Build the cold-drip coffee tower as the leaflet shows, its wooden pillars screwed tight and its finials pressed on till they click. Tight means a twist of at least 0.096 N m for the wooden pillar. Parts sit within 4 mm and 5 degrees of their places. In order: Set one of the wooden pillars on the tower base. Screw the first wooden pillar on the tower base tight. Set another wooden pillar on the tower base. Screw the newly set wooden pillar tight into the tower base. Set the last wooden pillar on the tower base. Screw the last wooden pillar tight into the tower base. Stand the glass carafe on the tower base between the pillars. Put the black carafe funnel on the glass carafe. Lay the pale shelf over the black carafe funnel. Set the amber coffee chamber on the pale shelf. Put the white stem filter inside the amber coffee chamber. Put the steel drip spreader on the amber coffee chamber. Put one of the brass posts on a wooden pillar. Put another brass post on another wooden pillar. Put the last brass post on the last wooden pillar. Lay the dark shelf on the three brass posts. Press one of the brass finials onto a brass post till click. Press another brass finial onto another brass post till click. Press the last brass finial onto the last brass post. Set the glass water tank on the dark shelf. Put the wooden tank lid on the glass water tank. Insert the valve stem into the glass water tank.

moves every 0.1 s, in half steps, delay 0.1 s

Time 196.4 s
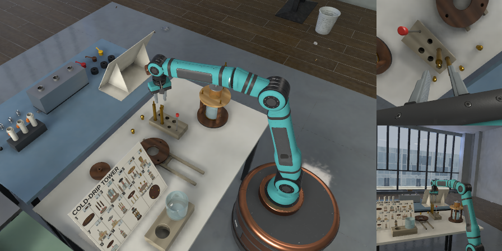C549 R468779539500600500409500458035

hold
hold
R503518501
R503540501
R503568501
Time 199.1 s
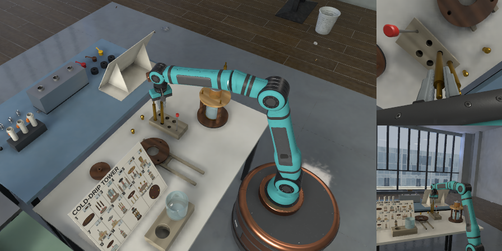C549 R470787539500600500409500458017

R571390506
R585398506
R595406507
R602414510
R606420509
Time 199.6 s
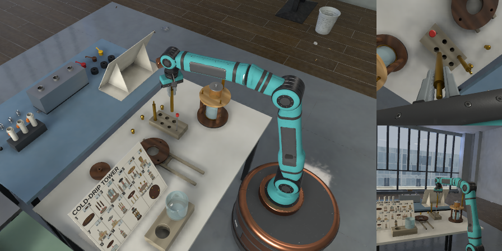C549 R488765541499600500409499458017

R611424509
R614428509
R615430508
R615434508
R617436507
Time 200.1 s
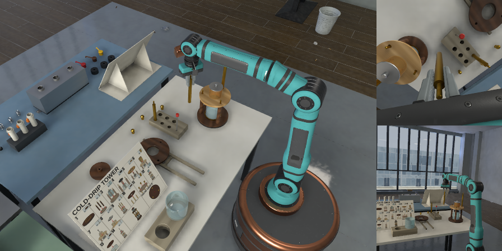C549 R512750543499600500409499458017

R619442511
R622446511
R624456510
R625472509
R608502508
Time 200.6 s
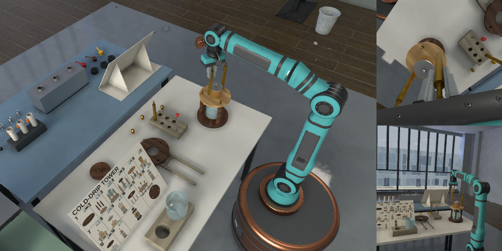C549 R539740545499600500409499458017

R585530506
R550544503
R524540501
R509524499
hold
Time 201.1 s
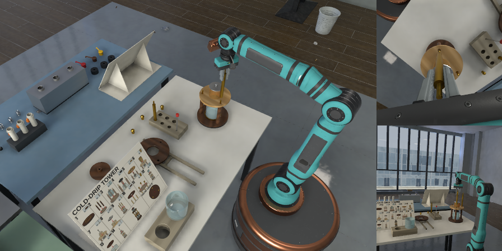C549 R550747546500600500409500457017

hold
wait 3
R501498497
R499498496
hold
hold
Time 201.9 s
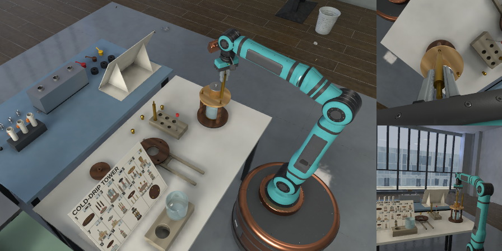C549 R550747546500600500409500458017

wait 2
R502502499
R502506499
R502510499
R502512499
R502512499
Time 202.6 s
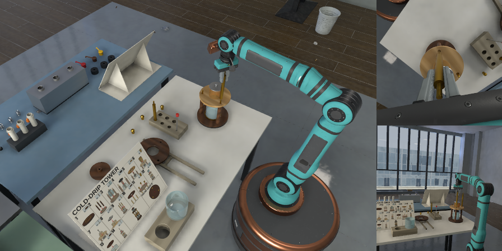C549 R550749546500600500409500458017

R502512499
R502510499
R502510499
R502510499
R502512499
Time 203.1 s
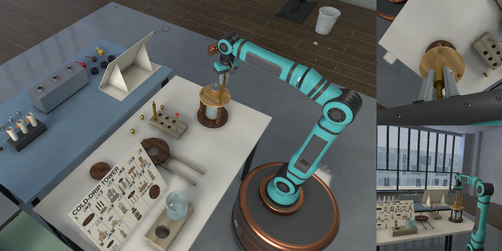C549 R550752546500600500409500458017

R502512499
R503512498
R502510499
R501510497
R501510497
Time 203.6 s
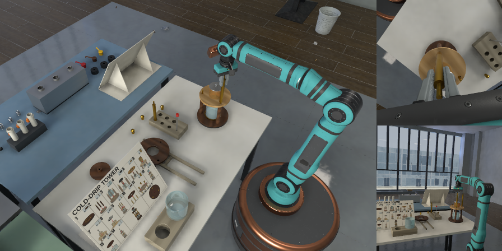C549 R550755546500600500409500458017

R502512499
R502510499
R502510499
hold
R502498499
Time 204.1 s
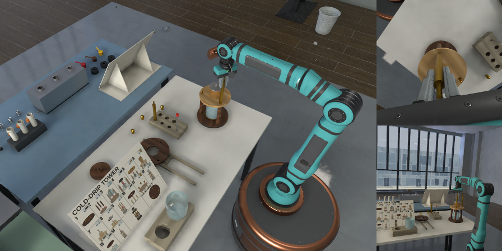C549 R550758546500600500409500458017

hold
hold
hold
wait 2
R502498499500500500515
hold
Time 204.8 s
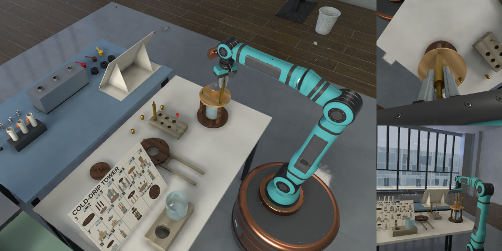C549 R550758546500600500409500458019

hold
hold
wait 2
R502472499
R502444499
R501408497
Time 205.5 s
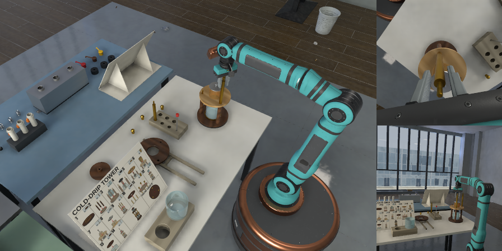C549 R550754546500600500409500458032

R493390497
R466404499
R431436500500500500503
R399488499
R385524499
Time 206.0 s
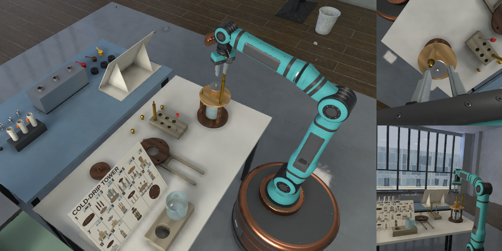C549 R540737546500600500409500458035

R381546497
R381552497
R380554499
R380554499
R380554499
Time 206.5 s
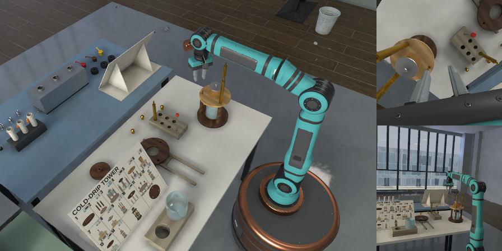C549 R513749546500600500409500457035

R380554499
R379554498
R380554499
R380552499
R381552501
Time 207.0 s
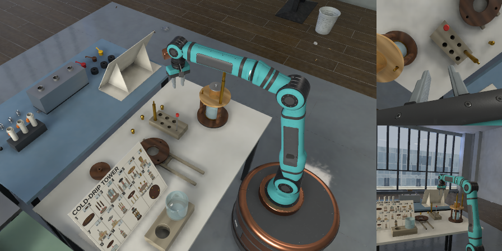C549 R486761546500600500409500458035

R380552499
R385554499
R396556498
R413556499
R445548500
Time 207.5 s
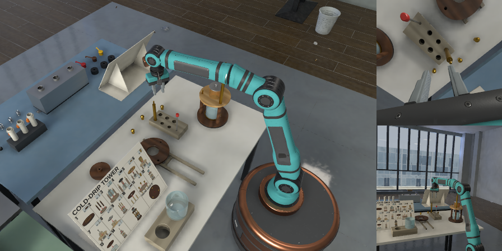C549 R462773546500600500409500458035

R471538500
R492522498
hold
hold
R501496502
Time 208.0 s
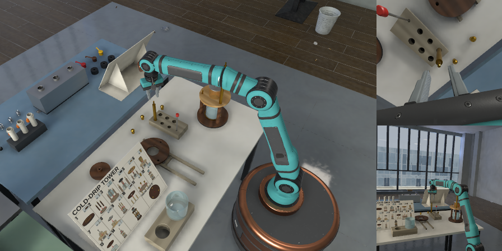C549 R458779546500600500409500458035

hold
R503500501
R503518501
R504540499
R503564501
R504578499
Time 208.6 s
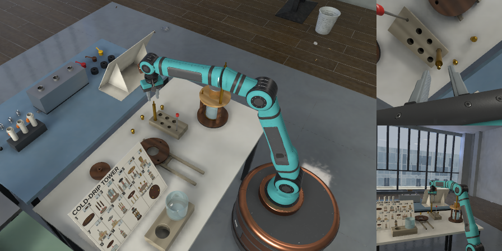C549 R458785546500600500409500458035

R502576499
R502566499
R502546499
R503532501
R503522501
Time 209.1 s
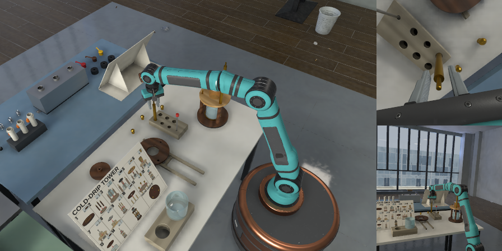C549 R458799546500600500409500458035

R503518501
hold
R503504501
hold
R503498501500498500472
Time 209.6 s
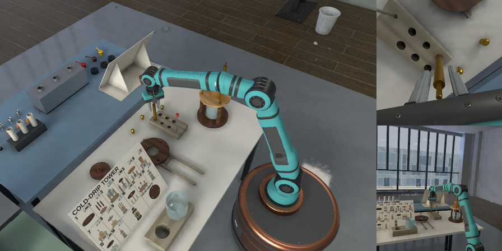C549 R458802546500600500409500458035

hold
hold
hold
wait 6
R503474501
R504448502
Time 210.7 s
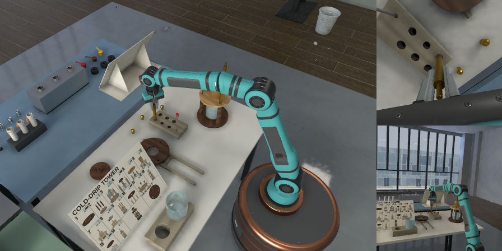C549 R458801546500600500410500457017

R511422502
R523410506
R549408513
R575406523
R594412527
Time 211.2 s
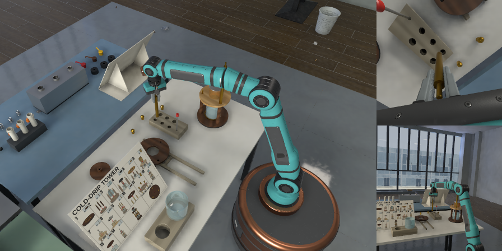C549 R464784548500600500410500457017

R605414529
R608420530
R609424532
R609426532
R609426532
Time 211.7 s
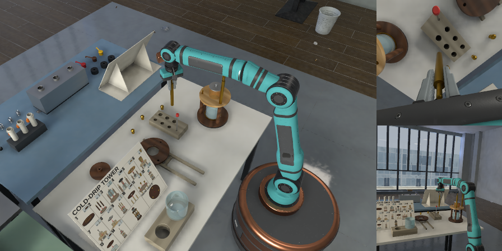C549 R487766555499600500410499457017

R611426530
R611428530
R613430531
R612434532
R605442529
